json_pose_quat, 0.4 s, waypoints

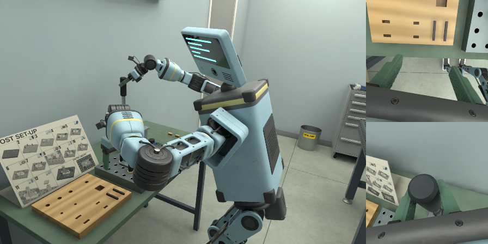R 733 -75 380, 68 35 -64, 46 -89 0, 35. L 379 403 205, 13 -3 -99, -22 -98 0, 79. Base. Camera -217 1086 719, 40 -85 -35, -89 -45 6
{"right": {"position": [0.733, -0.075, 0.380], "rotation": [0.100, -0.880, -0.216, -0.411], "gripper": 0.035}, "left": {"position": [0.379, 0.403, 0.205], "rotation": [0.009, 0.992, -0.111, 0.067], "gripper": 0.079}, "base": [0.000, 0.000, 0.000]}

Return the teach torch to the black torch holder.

{"right": {"position": [0.733, -0.075, 0.334], "rotation": [0.107, -0.878, -0.218, -0.413], "gripper": 0.000}, "left": {"position": [0.379, 0.404, 0.205]}}
